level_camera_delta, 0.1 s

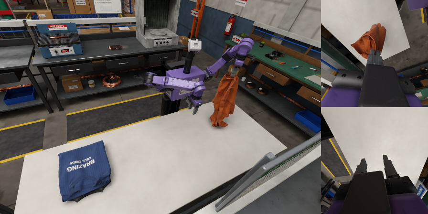R 296 777 839, 0 100 1, 44 0 -90, 50. L 568 535 984, 0 100 0, 32 0 95, 3. Base. Camera 1909, 5 67 74, 100 -7 0

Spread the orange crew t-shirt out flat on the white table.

R500503501506514496500 L500499500499496499497
